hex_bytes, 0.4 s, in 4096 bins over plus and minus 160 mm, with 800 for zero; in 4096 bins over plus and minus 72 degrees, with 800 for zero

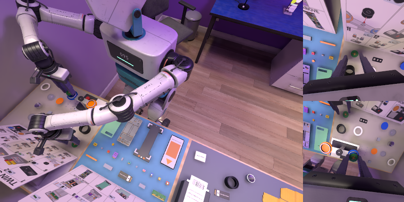R -412 645 421, -1 100 0, -95 -1 30, 35. L -395 776 196, 0 100 1, -100 0 4, 49. Base. Camera 826, 1 87 49, 100 -2 0

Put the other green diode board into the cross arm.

7FC7F583A800800800C0F7F882A9018087F88679E9800800800
